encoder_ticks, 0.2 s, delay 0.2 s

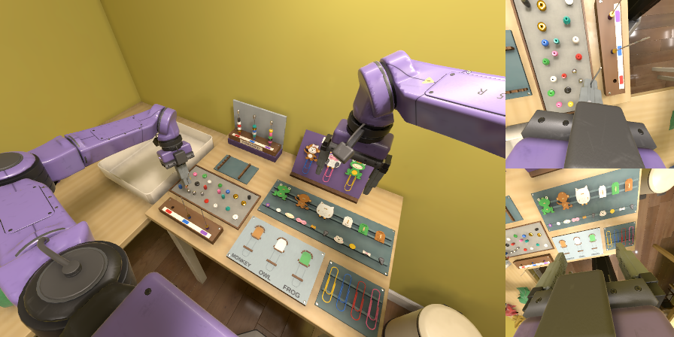R joints 134 2 58 77 113 93 -151, 487 39 286, 0 0 -100, 0 -100 0, 94. L joints 76 89 92 93 75 106 41, 398 479 84, -17 -32 -93, -95 30 7, 1. Torso joints 770. Base. Camera 117 42 653, 57 36 -74, 53 -85 0
3572,2065,2702,2929,3335,3105,331,94,2916,3062,3097,3101,2900,3253,2513,1,770,0,0,2048

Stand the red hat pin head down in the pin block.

3572,2065,2702,2929,3335,3105,331,94,2897,3114,3059,3025,3018,3387,2246,0,770,0,0,2048
